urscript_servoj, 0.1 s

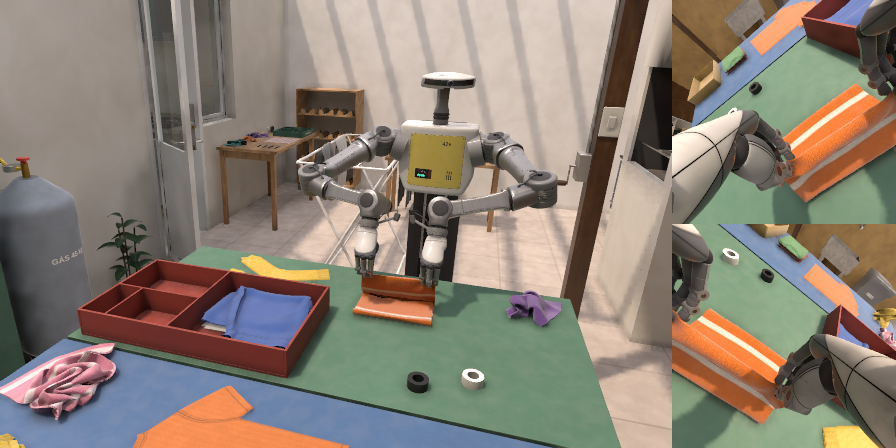R joints 61 45 -67 105 50 -79 72, 666 -137 913, -23 0 -97, 97 0 -23, 0, tips 18 48 132, 24 65 135, 6 61 134, -11 58 131. L joints 74 39 -83 101 54 -74 85, 666 53 913, -23 1 -97, -97 -1 23, 0, tips 18 -47 132, 26 -61 135, 6 -61 135, -11 -56 132. Torso joints 750. Base. Camera 2060 161 1595, -90 -27 -34, -29 96 2
servoj([1.0574, 0.7856, -1.1714, 1.8278, 0.8690, -1.3856, 1.2524]) # right
rq_move(255) # right
set_thumb([0.018, 0.048, 0.132]) # right
set_index([0.024, 0.065, 0.135]) # right
set_middle([0.006, 0.061, 0.134]) # right
set_ring([-0.011, 0.058, 0.131]) # right
servoj([1.2976, 0.6727, -1.4558, 1.7652, 0.9508, -1.2840, 1.4818]) # left
rq_move(255) # left
set_thumb([0.018, -0.047, 0.132]) # left
set_index([0.026, -0.061, 0.135]) # left
set_middle([0.006, -0.061, 0.135]) # left
set_ring([-0.011, -0.056, 0.132]) # left
set_torso([0.750])
set_base([0.000, 0.000, 0.0000])

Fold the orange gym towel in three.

servoj([1.0723, 0.7554, -1.1724, 1.7435, 0.9005, -1.3648, 1.2031]) # right
set_thumb([0.020, 0.073, 0.119]) # right
set_index([0.022, 0.046, 0.127]) # right
set_middle([0.006, 0.053, 0.131]) # right
servoj([1.3017, 0.6457, -1.4483, 1.6801, 0.9980, -1.2600, 1.4184]) # left
set_thumb([0.021, -0.074, 0.118]) # left
set_index([0.022, -0.043, 0.127]) # left
set_middle([0.006, -0.051, 0.131]) # left
set_ring([-0.011, -0.057, 0.132]) # left
set_base([0.000, 0.000, -0.0005])
